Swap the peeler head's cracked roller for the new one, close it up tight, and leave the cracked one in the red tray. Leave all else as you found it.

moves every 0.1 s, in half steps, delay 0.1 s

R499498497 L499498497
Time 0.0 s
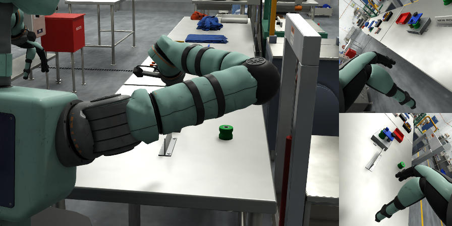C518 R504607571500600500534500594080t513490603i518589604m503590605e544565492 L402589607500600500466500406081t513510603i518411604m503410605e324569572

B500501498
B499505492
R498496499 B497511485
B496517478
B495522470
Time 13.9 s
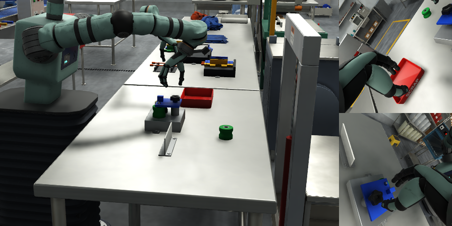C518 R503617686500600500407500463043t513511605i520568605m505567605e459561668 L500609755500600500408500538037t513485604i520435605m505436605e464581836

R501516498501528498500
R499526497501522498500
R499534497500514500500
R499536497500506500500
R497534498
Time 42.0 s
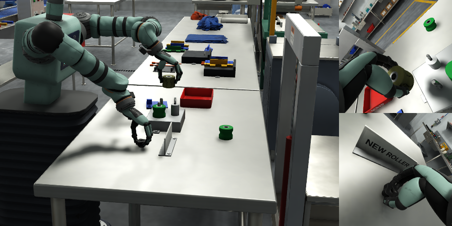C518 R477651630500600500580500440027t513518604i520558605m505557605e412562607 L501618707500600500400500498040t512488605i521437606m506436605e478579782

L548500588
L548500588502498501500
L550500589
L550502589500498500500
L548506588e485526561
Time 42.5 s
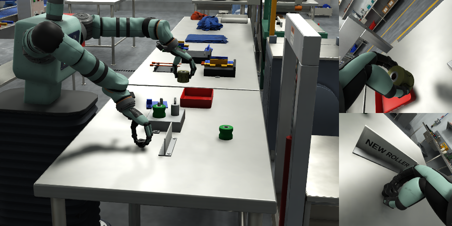C518 R477651630500600500580500440027t513518604i520558605m505557605e411562607 L516619732499600500400499497040t513489604i521437606m506436605e478583805

L545516581501498498500e483528556
L534542562
L520564536
L506560516
L500544504
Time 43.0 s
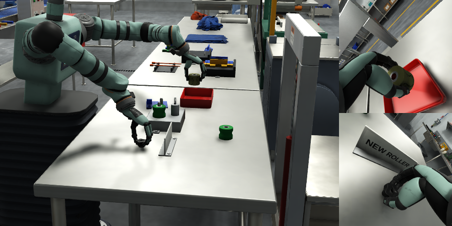C518 R477651630500600499580499440027t512518604i520558605m505557605e411563607 L526629750500600500400500496040t513488604i521437606m506436605e474591818

L497520501
hold
hold
Lt503475495i497513497m499513497
hold
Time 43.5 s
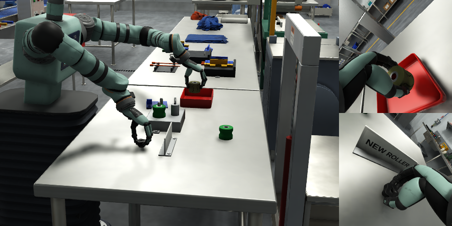C518 R477651630500600499580499440027t512518604i520558605m505557605e411563607 L527636751500600500400500496040t513489604i521437606m506436605e473595819

L498496499
hold
hold
L497496501
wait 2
L501520506t501474494i499513497
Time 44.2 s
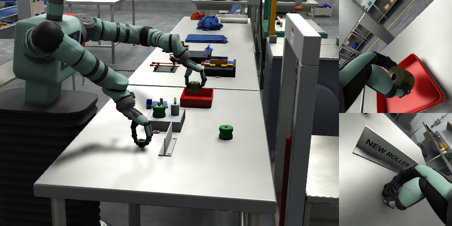C518 R477651630500600499580499440027t512518604i520558605m505557605e411563607 L526636750500600500400500496040t515489605i520437605m505437605e473595818

L505542510
L504546509
L500542504
L499532502
L499520502t500474494
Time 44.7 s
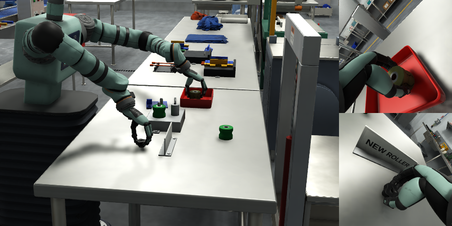C518 R477651630500600499580500440027t512518604i520558605m505557605e411563607 L527647752500600500400500496040t515489605i520437605m505437605e471600819

L497508501
hold
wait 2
Rt501511498i499494499m500496499 Lt500487499i499506499m500506499
Rt500501500i500499500m500499500 Lt501500500i500501500m500501500
Rt500499500i500501500m500501500 Lt500501500i500499500m500499500
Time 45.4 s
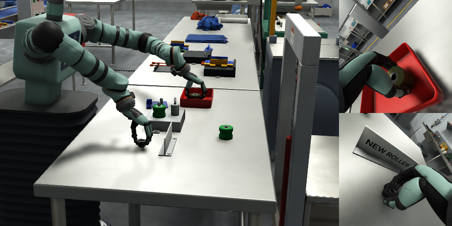C518 R477651630500600499580499440027t512517604i520558605m505557605e411563607 L527649752500600500400500496041t514490605i520437605m505436606e471602819

R499496502t500499500i500502500m500502500 Lt500501500i500498500m500498500
Rt500498500i500502500m500502500 L499494502t500501500i500498500m500497500
R497490501t500498500i500503500m500503500 L499490502t500502500i500497500m500497500
R497470501t500492500i500508500m500510500 L497470501t500506500i500491500m500492500
R501448503t501488500i500513500m500515500 L490448501t499507500i500491500m500492500
R512428508500498500500i500512500m500514500 L462440497t499503500
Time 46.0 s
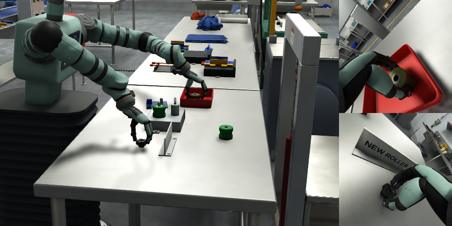C518 R477649630500600500580500440037t512513604i520563605m505562606e410562607 L528646752500600500400500496050t514494605i520432606m505431606e471601819

R530420512500496500500i500508500 L430444491
R558438520500494500500t500498500 L409466487
R583464529500492500500 L399490488
R596484532500490500500e582494538 L395504486
R597494534500490500500e584500544 L394508484t500499500
